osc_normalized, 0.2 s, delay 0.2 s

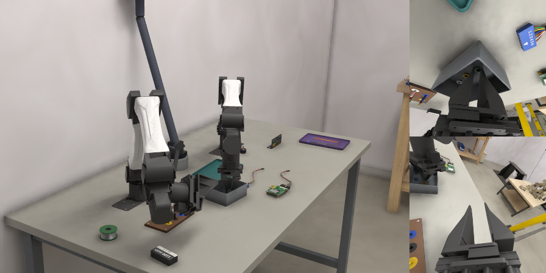R 378 -369 154, 54 78 -31, 76 -29 58, 28. L 299 -113 17, 11 -18 -98, 87 50 0, 13. Camera 1037 -1504 720, -49 81 -31, 85 52 2

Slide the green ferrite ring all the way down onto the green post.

[-0.010, -0.024, 0.022, 0.014, 0.011, -0.018, 0.24, -0.008, 0.014, 0.038, 0.019, 0.005, -0.006, 0.73]
